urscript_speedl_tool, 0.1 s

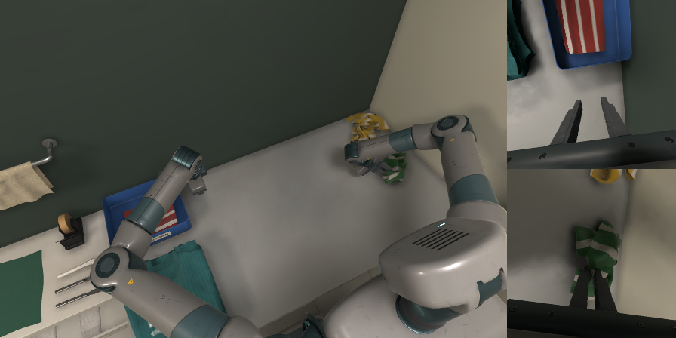R 549 1086 810, 74 66 16, 64 -76 15, 11. L -240 927 635, -8 95 30, -40 -30 86, 40. Base. Camera 1119, -3 79 61, 100 4 0

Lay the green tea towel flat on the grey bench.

speedl(in_tool([0.000, 0.000, 0.000, 0.00, 0.00, 0.00]), a=5) # right
rq_move(238) # right
speedl(in_tool([0.000, 0.000, 0.000, 0.00, 0.00, 0.00]), a=5) # left
rq_move(175) # left
set_base([0.000, 0.000, 0.00])
